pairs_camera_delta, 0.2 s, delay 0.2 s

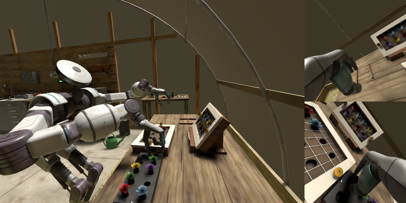R 18 253 742, 8 99 -7, 100 -8 6, 24, tips 22 27 153, 22 87 155, 9 54 86. L 111 11 1288, 40 91 15, -92 38 11, 50, tips 21 -23 154, 33 -93 154, 9 -93 154. Base. Camera 445, -6 -98 -18

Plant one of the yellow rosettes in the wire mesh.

R: position x=-4 y=-62 z=-8 rotation rx=+0.0 ry=+0.0 rz=-0.1 grip=-15 thumb thumb_x=+0 thumb_y=+3 thumb_z=+0 index index_x=+0 index_y=-3 index_z=+0 middle middle_x=+0 middle_y=+0 middle_z=+0 | L: position x=+0 y=+0 z=+0 grip=+1 thumb thumb_x=+0 thumb_y=+0 thumb_z=+0 index index_x=+0 index_y=+0 index_z=+0 middle middle_x=+0 middle_y=-1 middle_z=+0
